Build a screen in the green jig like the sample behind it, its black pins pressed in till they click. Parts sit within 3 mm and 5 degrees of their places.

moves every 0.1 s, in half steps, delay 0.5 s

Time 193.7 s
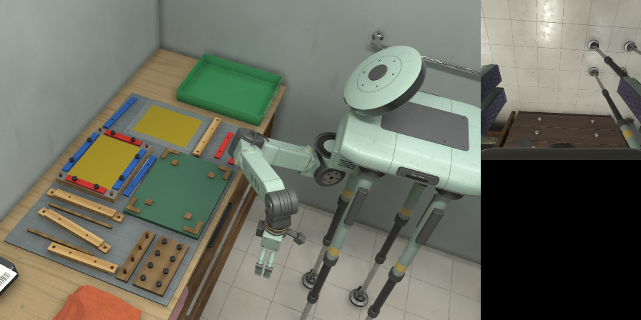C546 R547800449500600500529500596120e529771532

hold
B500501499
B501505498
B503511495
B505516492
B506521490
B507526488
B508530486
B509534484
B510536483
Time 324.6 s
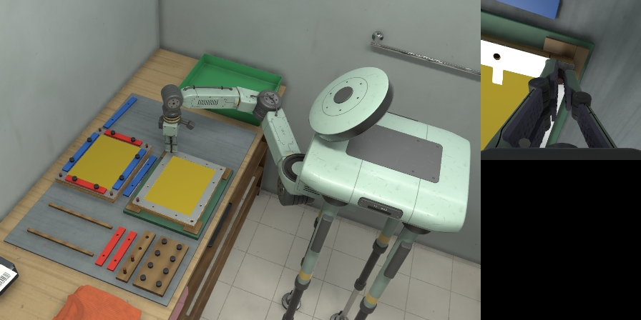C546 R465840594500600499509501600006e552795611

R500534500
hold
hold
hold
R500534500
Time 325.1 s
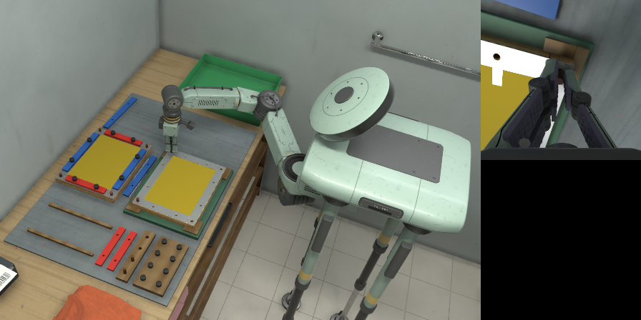C546 R465840594499600500509500600006e552795611

R500538500
R500536500
hold
hold
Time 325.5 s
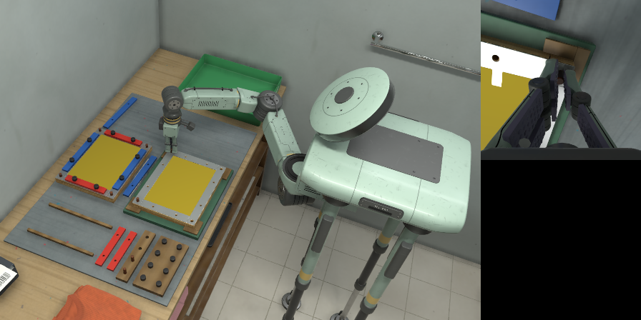C546 R465841594499600500509500600006e552796611

R502518501
R502506501499500497510
R500502500
hold
R500500500
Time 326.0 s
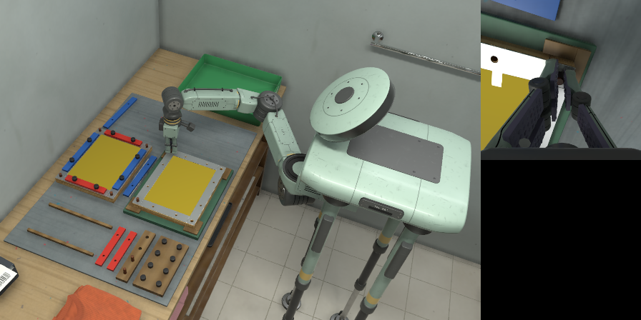C546 R465842594499600500509500600006e552796612

R500496500500500500508
R499472493e494478494
R496448478e490466490
R490456438e474470486
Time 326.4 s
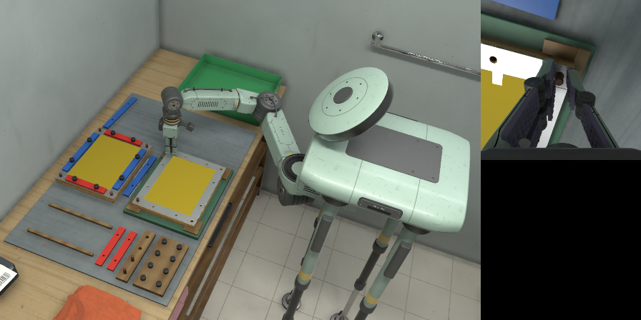C546 R465842594500600500509500600016e552797612

R482482398e458482482
R477496377e442488476
R477500372e440488472
R479500373e436486466
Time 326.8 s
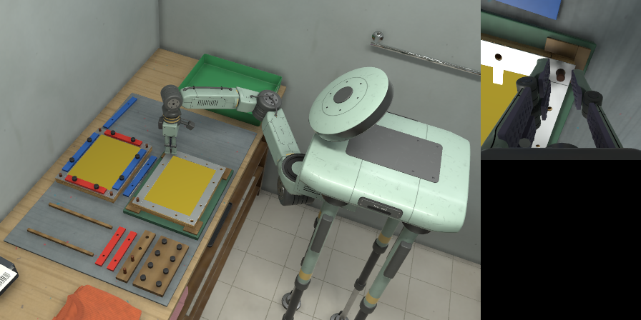C546 R464838593500600500509501600024e552795611

R478502375e434488462
R478502375e429490455
R478500375e426488447
R478500371e426488440
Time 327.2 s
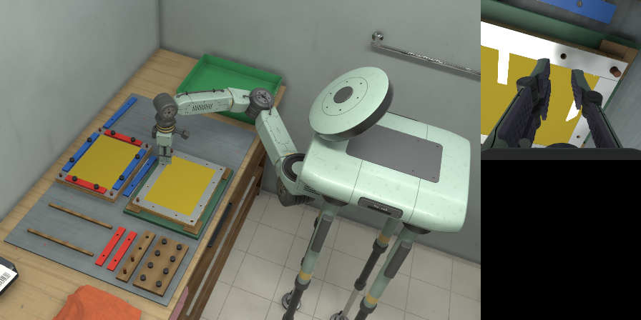C546 R461834571500600500509500600024e544790607

R477500372e427488434
R479500373
R480500376
R478502375e435494418
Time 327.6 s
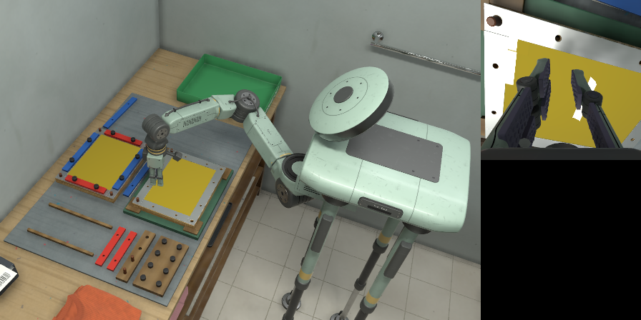C546 R457834548500600500510500600024e530787599

R477506374e438494408
R477512372e443500404
R480520380e447510404
R481524395e458514417
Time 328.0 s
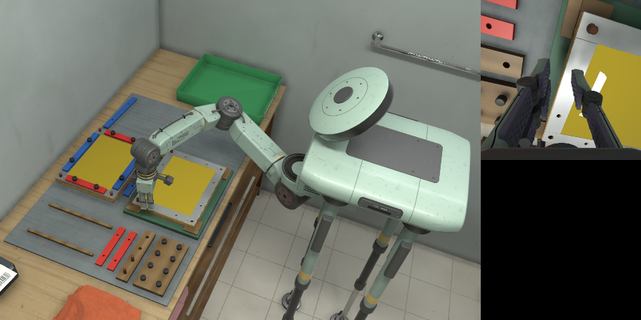C546 R451834517500600500509500600024e514785585

R484526415e470512429
R491518450e483510459
R497506485
hold
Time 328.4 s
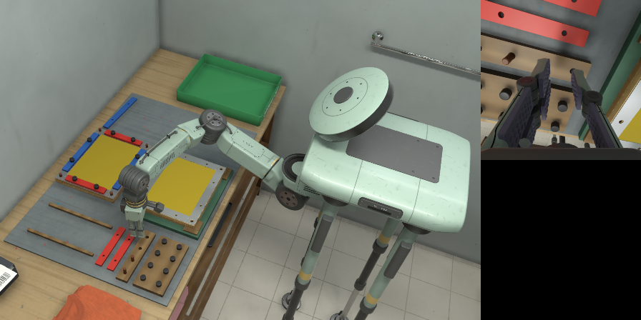C546 R446836489500600500510500600024e500784565

hold
hold
hold
hold
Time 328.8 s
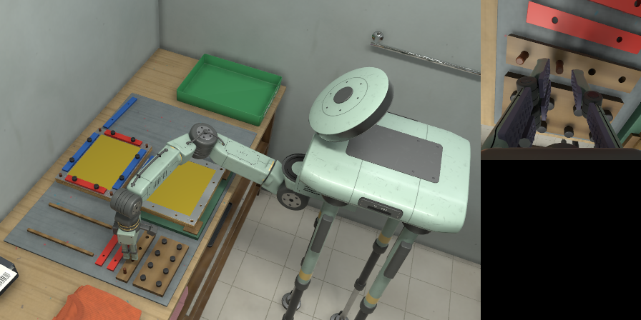C546 R444840474500600500509500600024e493787550

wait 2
R499516502
R499530502
R499532502501502498500
R500524500501500498476
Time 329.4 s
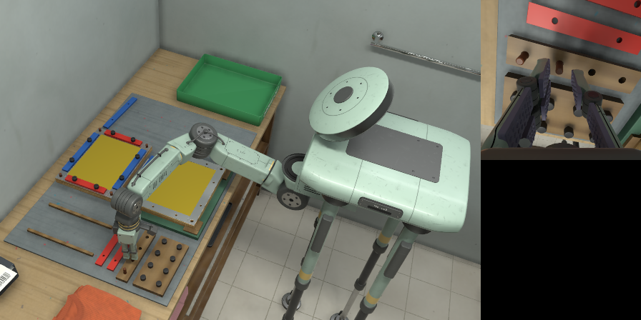C546 R444840475500600500509500600024e493787550

hold
R500504500
hold
hold
